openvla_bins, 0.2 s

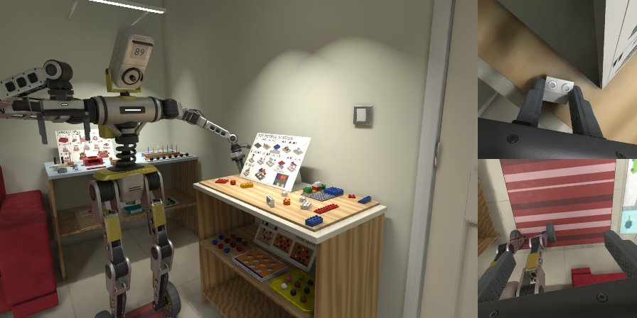R -551 -66 907, 2 98 18, -72 14 -68, 110. L 20 70 1800, 27 96 5, -43 17 -89, 30. Base. Camera 442, -2 -98 -18

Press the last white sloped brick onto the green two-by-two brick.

128 128 128 128 128 128 255 115 114 108 132 152 138 0 128 128 128
